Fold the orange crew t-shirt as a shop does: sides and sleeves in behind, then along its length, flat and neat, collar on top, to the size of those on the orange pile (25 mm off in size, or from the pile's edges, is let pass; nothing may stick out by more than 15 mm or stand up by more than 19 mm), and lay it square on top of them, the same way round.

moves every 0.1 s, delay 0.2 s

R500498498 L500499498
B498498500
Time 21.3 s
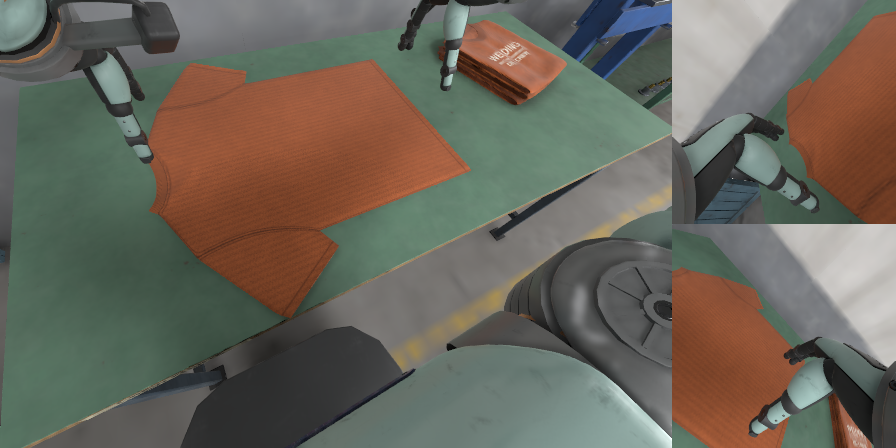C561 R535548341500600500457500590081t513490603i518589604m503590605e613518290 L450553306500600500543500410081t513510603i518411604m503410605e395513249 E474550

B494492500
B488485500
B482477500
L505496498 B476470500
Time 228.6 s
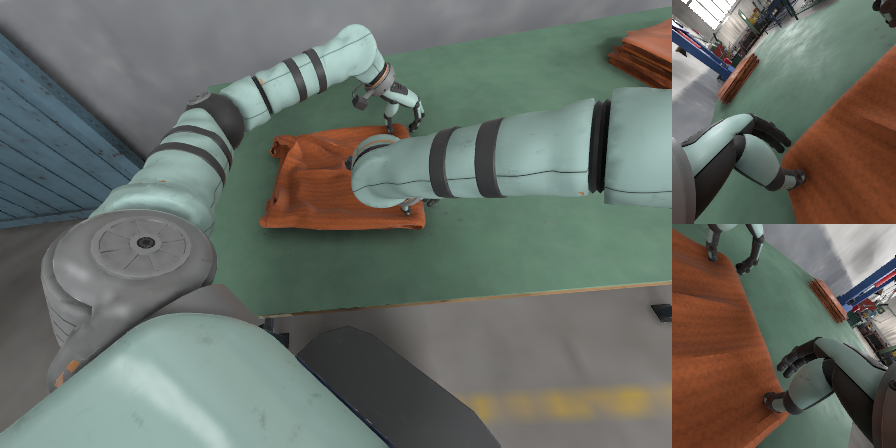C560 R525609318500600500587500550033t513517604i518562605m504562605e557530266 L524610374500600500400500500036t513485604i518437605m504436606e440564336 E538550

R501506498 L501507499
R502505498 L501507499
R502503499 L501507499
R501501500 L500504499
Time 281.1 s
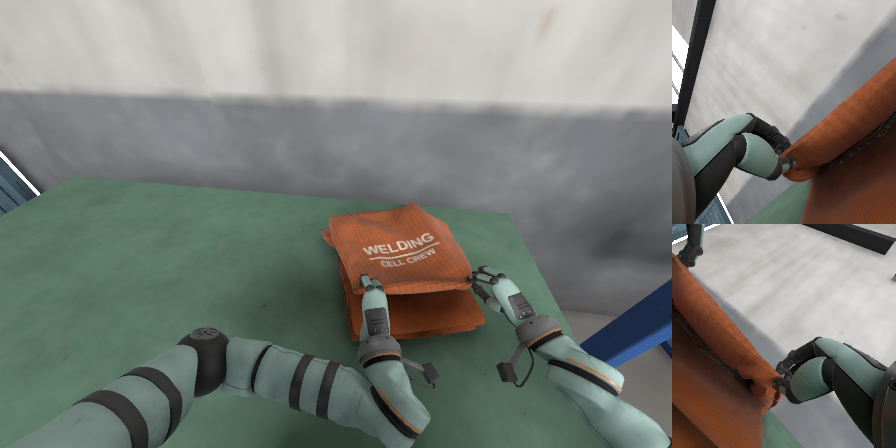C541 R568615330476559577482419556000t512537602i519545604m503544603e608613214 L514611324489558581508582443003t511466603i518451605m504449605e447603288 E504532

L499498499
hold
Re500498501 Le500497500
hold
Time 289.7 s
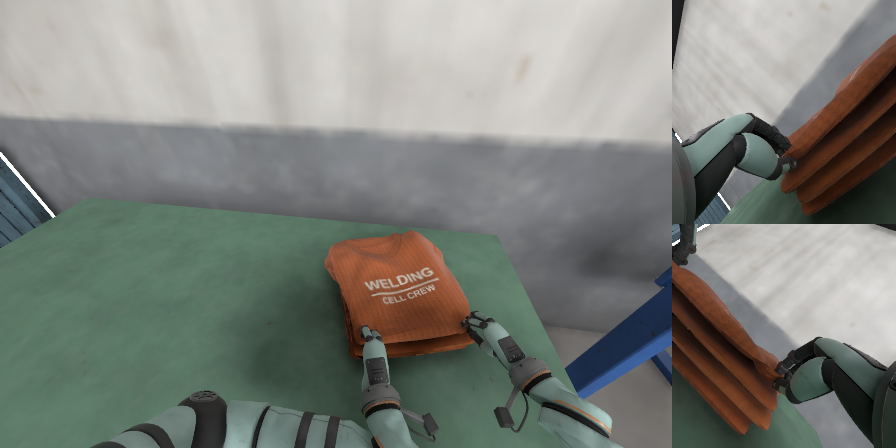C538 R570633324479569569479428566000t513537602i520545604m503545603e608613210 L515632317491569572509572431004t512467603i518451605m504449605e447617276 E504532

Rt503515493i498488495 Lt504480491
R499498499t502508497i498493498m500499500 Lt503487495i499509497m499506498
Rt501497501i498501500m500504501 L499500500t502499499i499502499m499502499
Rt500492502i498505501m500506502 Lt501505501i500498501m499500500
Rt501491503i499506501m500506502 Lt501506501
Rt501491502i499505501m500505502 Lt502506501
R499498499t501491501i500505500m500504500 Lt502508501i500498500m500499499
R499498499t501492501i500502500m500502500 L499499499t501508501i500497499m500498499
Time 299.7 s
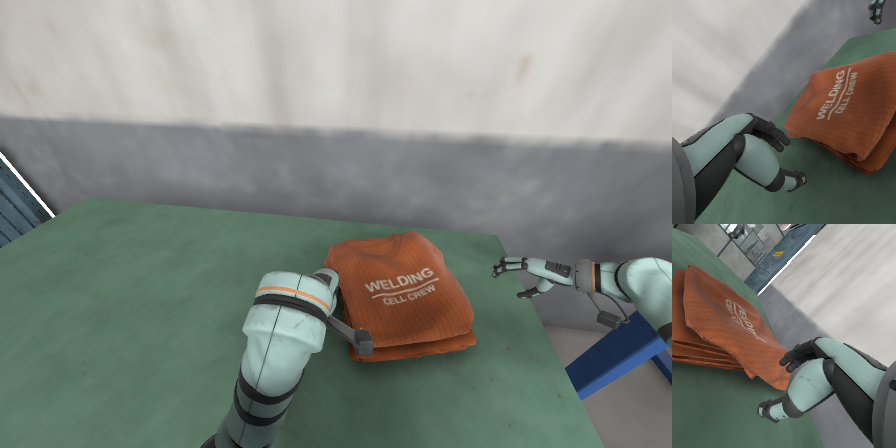C538 R599622344465590526430457556056t512505605i518573605m503573605e619592251 L495598315502599514484514402040t512487604i518435605m503434606e460621265 E504532

R502513507503493503500m500501500
R501510505503492503500m500501500
R501506503503492503500i500501500
R500504502503493502500
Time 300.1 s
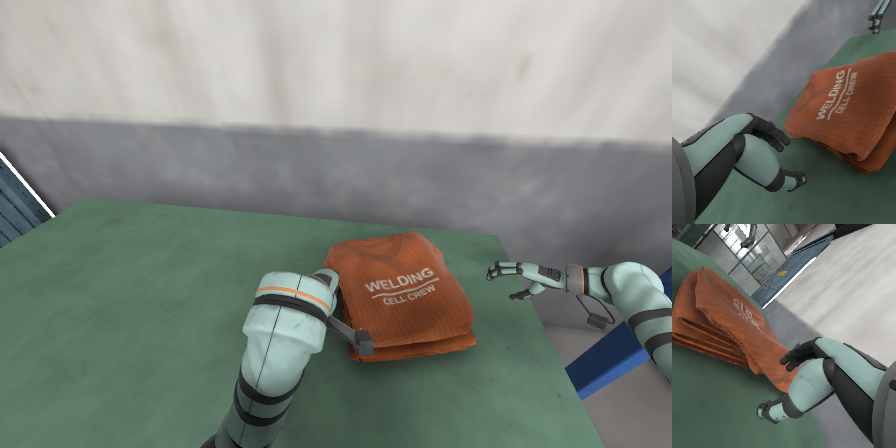C538 R600629348457587525426450546059t512504605i518575605m504575605e612593261 L495598315502599514484514402040t512487604i518435605m503434606e460621265 E504532

R498501500501496501500
R498498498500499500500
R499498498
hold
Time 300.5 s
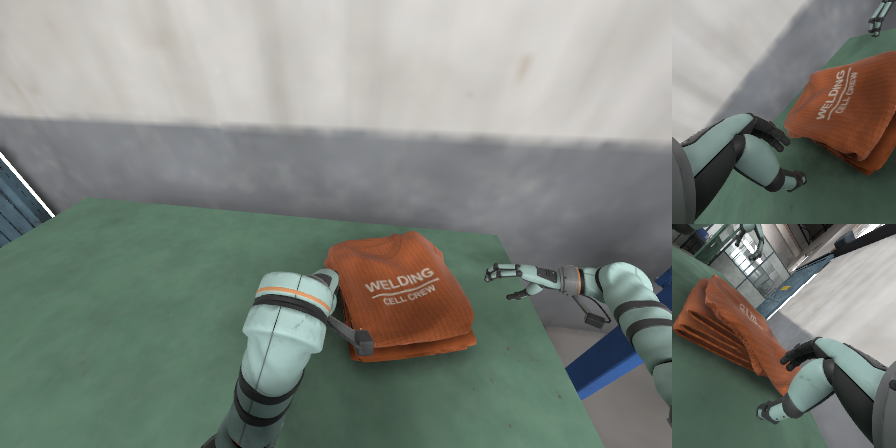C538 R600630348453585524425447539059t512504605i518575605m504575605e609591266 L495598315502599514484514402040t512487604i518435605m503434606e460621264 E504532

hold
R498494500499503499500
R496490501498506498500t500501500
R495484501498508497500i500499500
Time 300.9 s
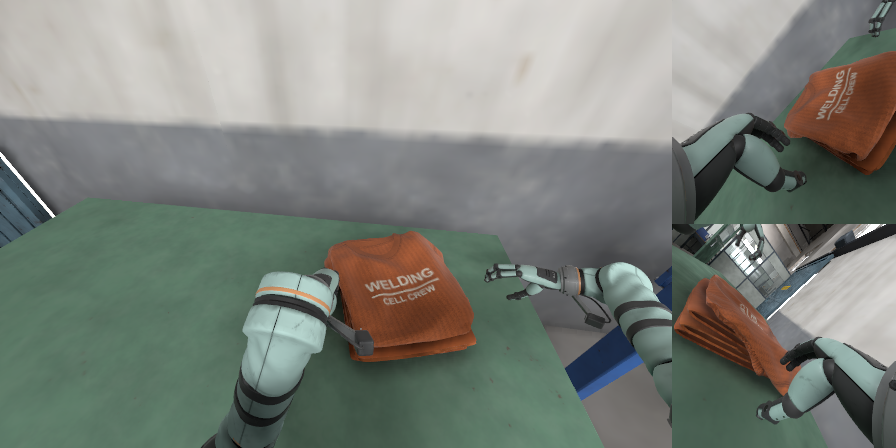C538 R600629349454585525425448541059t512504605i518575605m504575605e610592265 L495598315502599514484514402040t512487604i518435605m503434606e460621264 E504532

R495479502499508497500t501500500i499500500
R494475504499508497500t500505500i500497500m500498500
R492472506498508498500t500501500i500498500
R491471507498507498500t500506500i500496500
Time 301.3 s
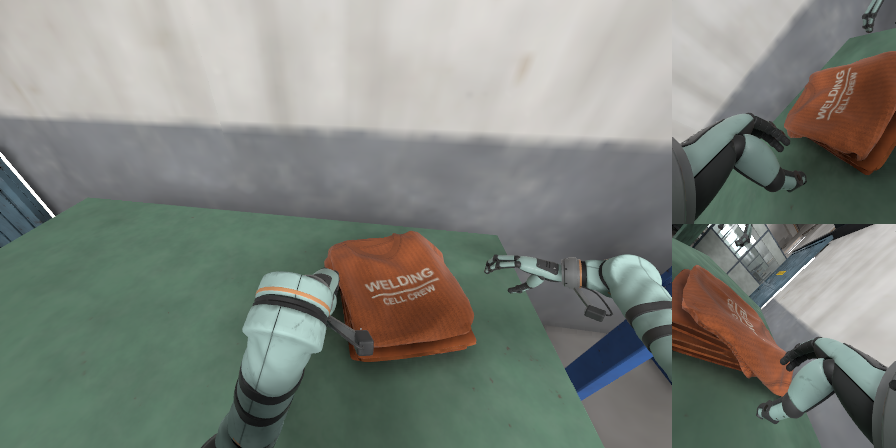C538 R598622350461588527428453551058t513504605i518575605m504575605e614592259 L495598315502599514484514402040t512487604i518435605m503434606e460621265 E504532

R491472507499507498500t500501500i500499500
R490473507499508498500t500499500
R490476507498508498500i500501500
R489479508498509498500
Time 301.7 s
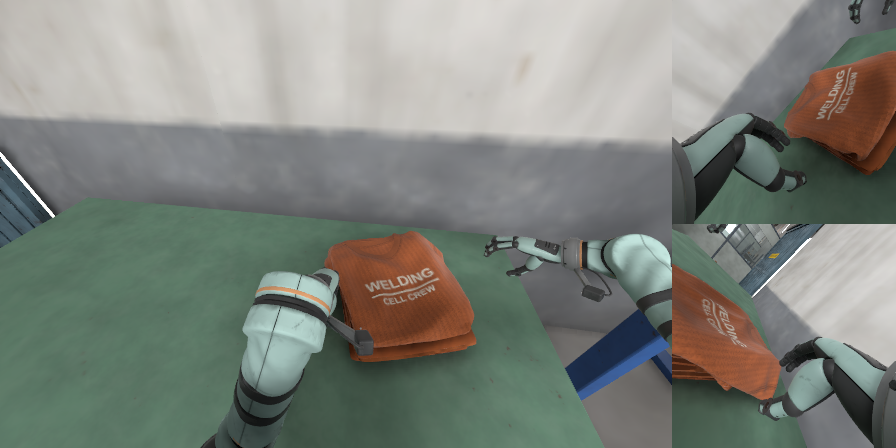C538 R595610354468590529433457561053t513508605i518572605m504573605e618587257 L495598315502599514484514402040t512487604i518435605m503434606e460621265 E504532

R486480509497510498500
R483480510496510498500
R481481512496511498500
R478481514497511498500
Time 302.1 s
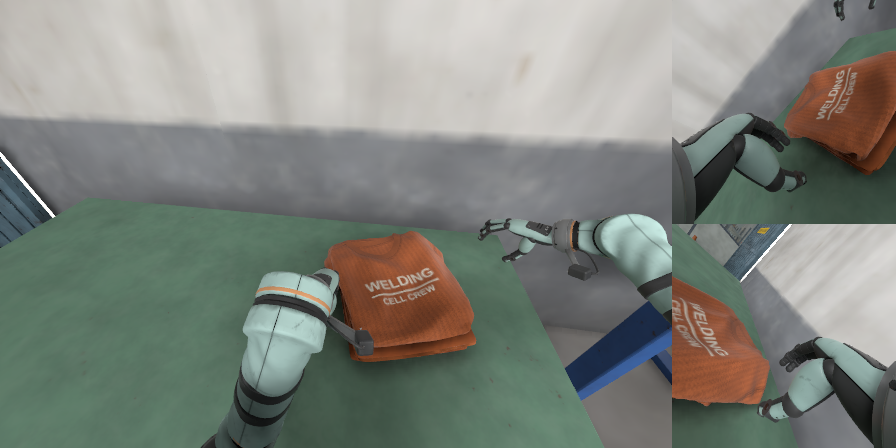C538 R588601359476593528443463573055t513506605i518573605m504573605e620581259 L495598315502599514484514402040t512487604i518435605m503434606e460621265 E504532

R476481514497511498500
R475481514496511498500
R475481515496511498500
R475482515497510498500
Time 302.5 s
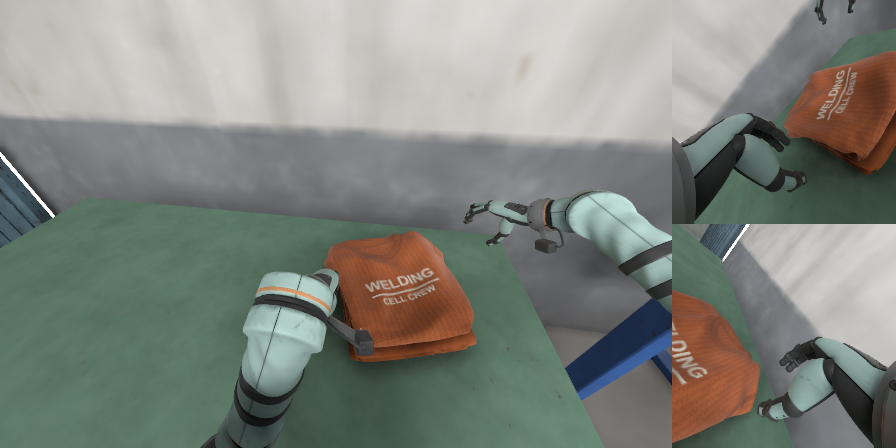C538 R580595365483595527454468583055t513506605i518573605m504573605e618574266 L495598315502599514484514402040t512487604i518435605m503434606e460621265 E504532

R475484514497510499500
R476485513496511498500
R478487512496511498500
R482488510497511498500
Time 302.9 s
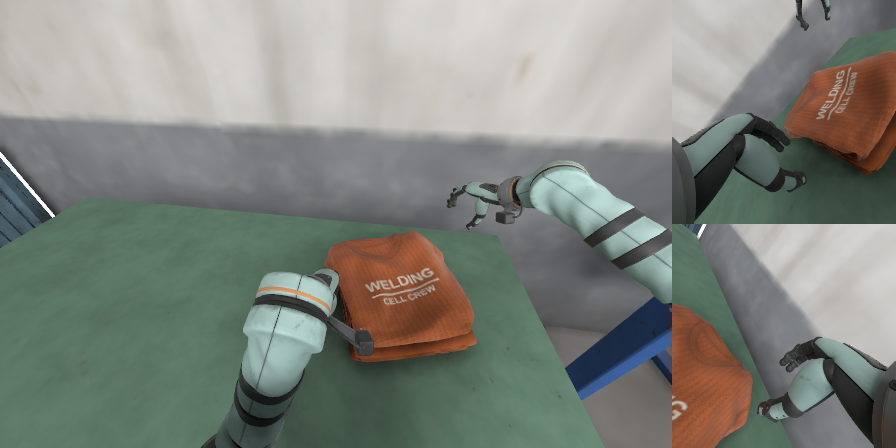C538 R570589372489597523467475591055t513506605i518573605m504573605e612568276 L495598315502599514484514402040t512487604i518435605m503434606e460621265 E504532

R485490508497511498500
R488492505496511498500
R492494503496510498500
R496496501498506499500
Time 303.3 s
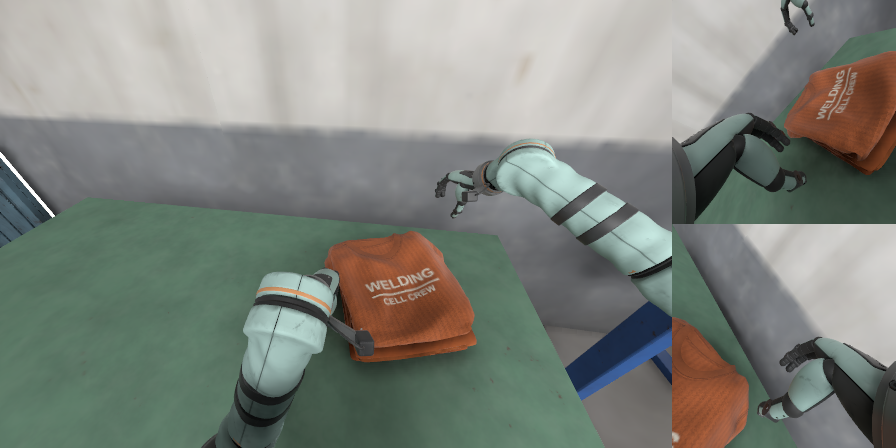C538 R564585376496598519482481597055t513506605i518573605m504573605e605564283 L495598314502599514484514402040t512487604i518435605m503434606e460621264 E504532

hold
R499499498
hold
hold
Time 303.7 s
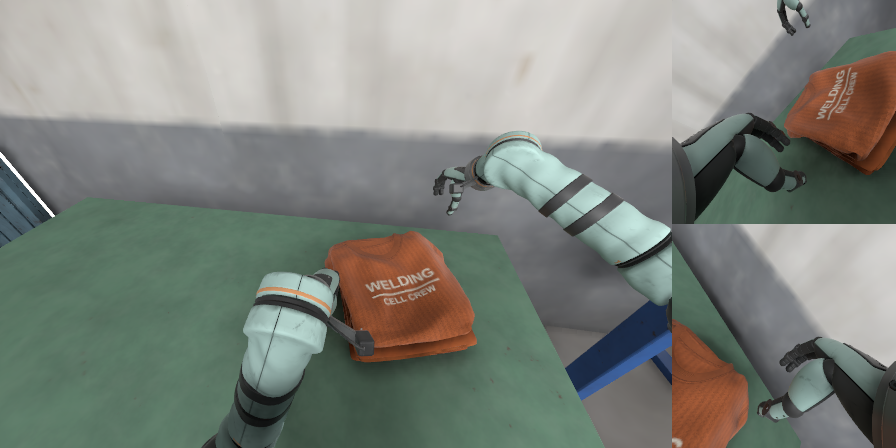C538 R563585376497599517487483598055t513506605i518573605m504573605e604563284 L496598314502599514484514402040t512487604i518435605m503434606e460621264 E504532

L504498500501502500500
L515496503501505500500
L529496506502508501500e489487529
L540498508502511502500e481478543
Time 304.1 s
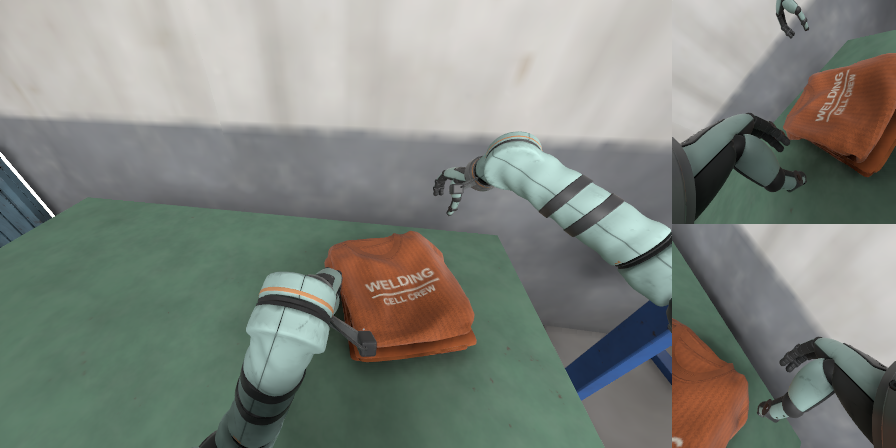C538 R563585376497599517487483598055t513506605i518573605m504573605e604563284 L499597315502599514480514403040t512487604i518435605m503434606e460620267 E504532

L543502512501512504500e478467551
L539506518500509505500e476454556
L527509528499503505500e474442557
L511507541498497504500e473432553
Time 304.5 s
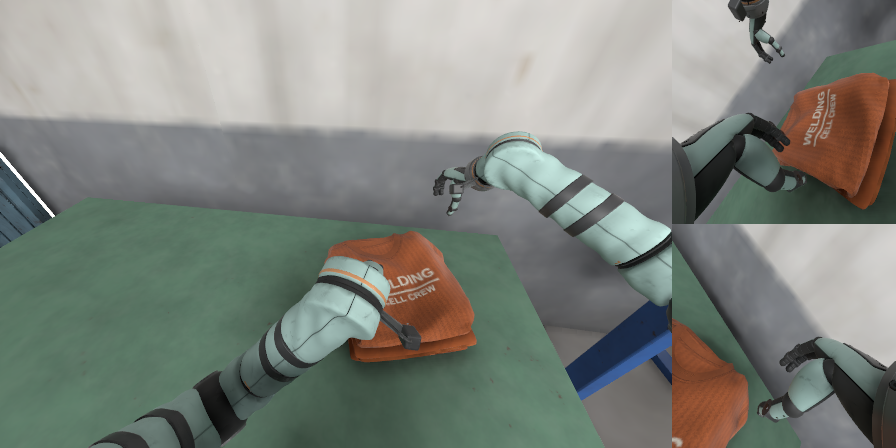C538 R563585376497599517487483598055t513506605i518573605m504573605e604563284 L517599321498599516465514407040t512487604i518435605m503434606e452606287 E504532

L495499553498490502500e474425545
L481486562500484498500e476423533
L472473564502481494500e478426522
L468464558503481492500e481436512
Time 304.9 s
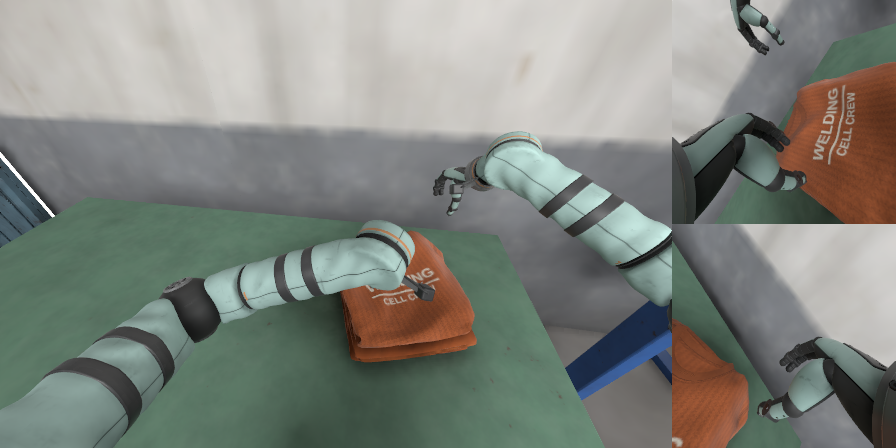C539 R563585376497599517487483598055t513506605i518573605m504573605e604563284 L517599343491599513477511403040t512487604i518435605m503434606e442575306 E504532

L471463547504483492500e486451505
L479470531504488493500e491468501
L488483515502494496500e495485500
hold
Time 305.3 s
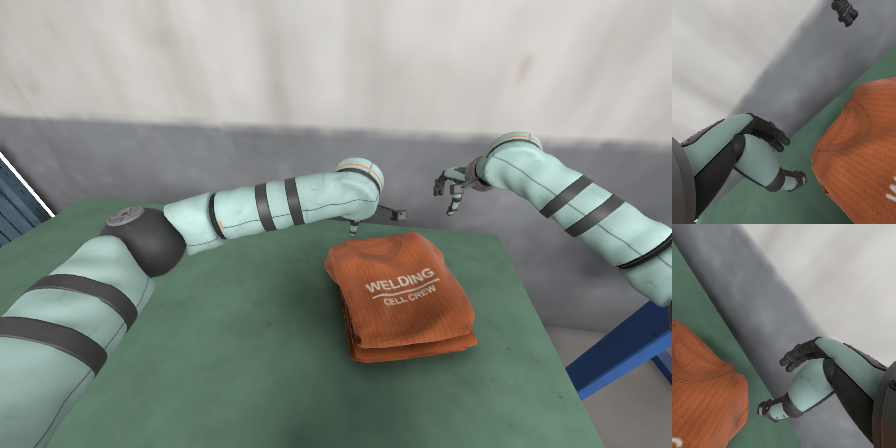C538 R563585376497599517487483598055t513506605i518573605m504573605e604563284 L506586364498599517503517401040t512487604i518434605m503434606e436553309 E504532

hold
hold
hold
hold
L499499499
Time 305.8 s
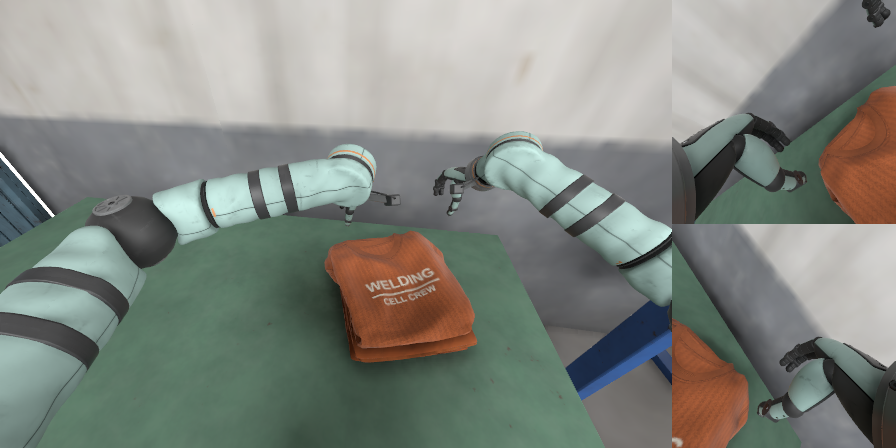C538 R563585376497599517487483598055t513506605i518573605m504573605e604563284 L505585365499599517505517402040t512487604i518434605m503434606e436551309 E504532

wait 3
R499503499e497508503 L499503499e501509501
R499511499e498517504 L499511499e501521503
R499519500e500524505 L499519500e501531506
R499524501499500500500e501528506 L500524501e501536507
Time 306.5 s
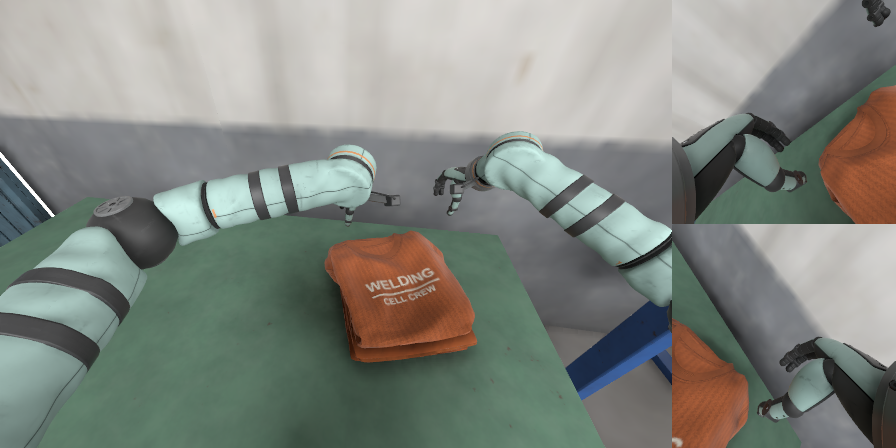C539 R563585376497599517487483598055t513506605i518573605m504573605e604566284 L505585365499599517505517402040t512487604i518434605m503434606e436554310 E504532

R499527500e502530506 L500526500e501537507
R499523499e503527505 L499523499500500500500e500533507
R499518498e503524505 L499519498e500530507
R500515498e503523506 L499516498500500500500e501527507
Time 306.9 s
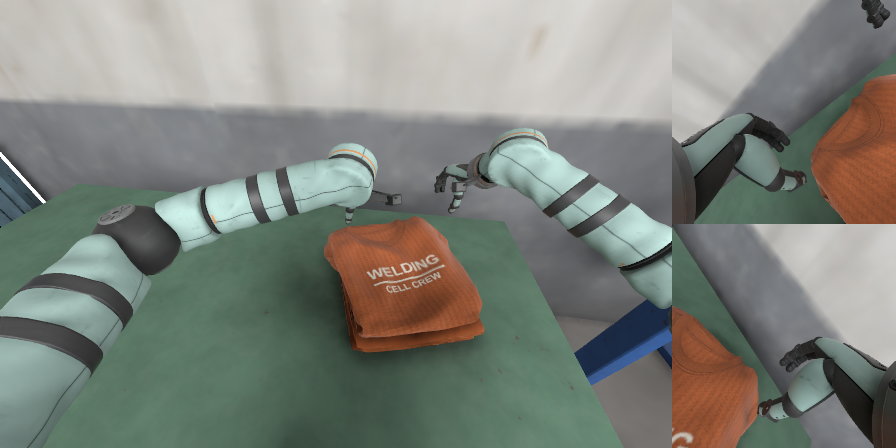C541 R562587371497599516487484598055t513506605i518573605m504573605e605567280 L505586360499599517505517402040t512487604i518434605m503434606e435559307 E504532

R499516498e503523506 L499517498e500527508
R499517499e503523507 L499518499e500528508
R499516499e503523507 L499516499e501527509
R499514498e504522507 L499514498e501526509
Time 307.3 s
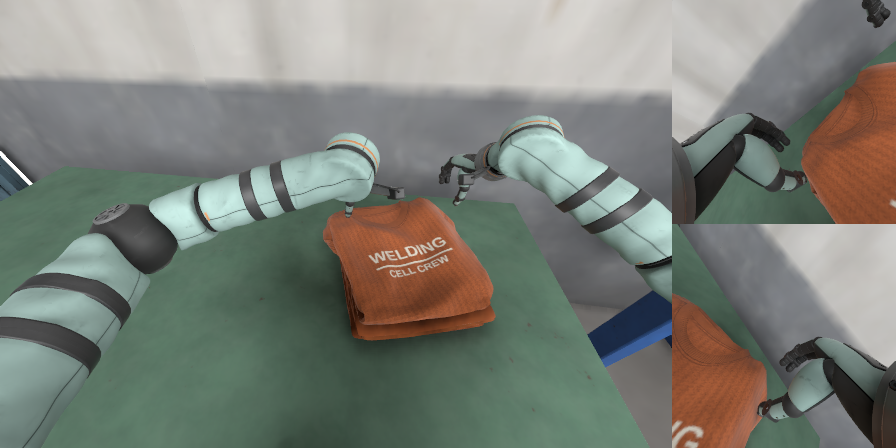C544 R562584365497599516487484598055t513506605i518573605m504573605e607566276 L504584354499599516505516401040t512487604i518434605m503434606e434560305 E504532

R499508498501500500500e504519507 L499508497e501522510
R499499497 L499500497501500500500e501512506
hold
hold
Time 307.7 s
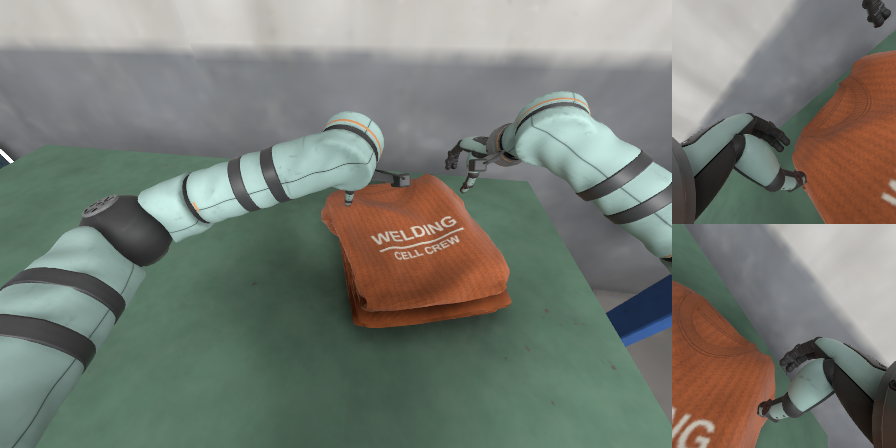C547 R561578358497599517487483598055t513506605i518573605m504573605e609561271 L503578347499599517505517401040t512487604i518434605m503434606e433557301 E504532

hold
hold
R499501503498500499500m500499500 L499502502498500500500
R498502505497500499500m499500500 L499502504496499500500t500501500
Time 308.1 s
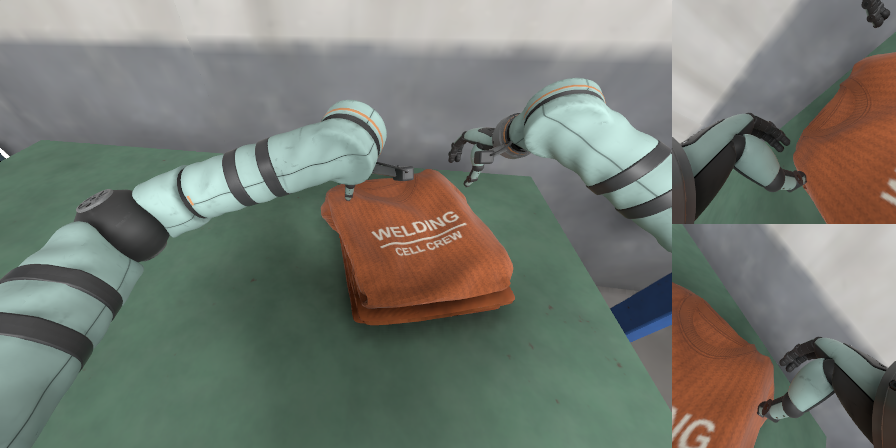C547 R561577358497599517487483598055t513506605i518573605m504573605e609561272 L504577347499598517505517402040t512487604i518434605m503434606e434556301 E504532

R497502507496500499500t500505500i500497500m500498500 L498503506496499499500
R496504510496500499500t500502500i500498500 L497505507496499499500i500499500m500499500
R495506513496500499500t500507500i500496500m500497500 L497507510496499500500
R495507515496500499500t500500499i500499500m500499500 L497509512496499500500t500501500
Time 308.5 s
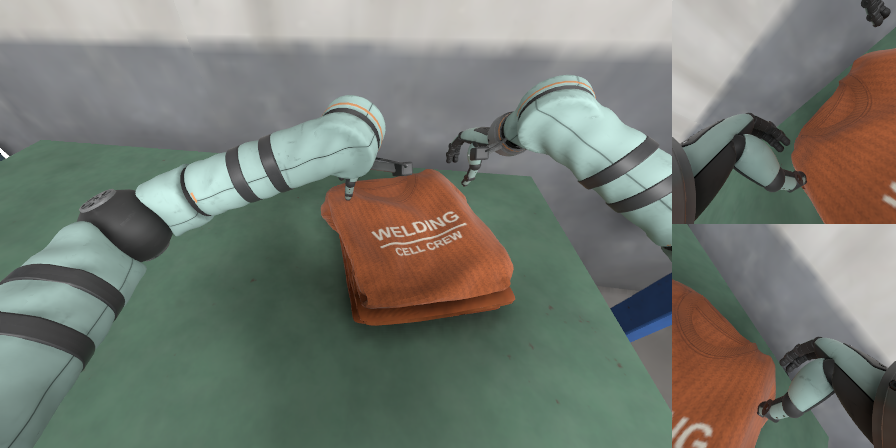C547 R561578360498599512486488598052t513507605i518572605m503572605e605560275 L503579349500599512506512401040t512487604i518434605m503434606e434557301 E504532

R495508517496500499500t500499500 L497510513496499499500i500499500
R494509517496500499500t500498500m500499500 L497510513496499499500t500502500i500499500m500499500
R494509516497500499500 L497510512496499500500
R495509515497500499500t500501500m500499500 L497510512497499500500i500499500m500499500
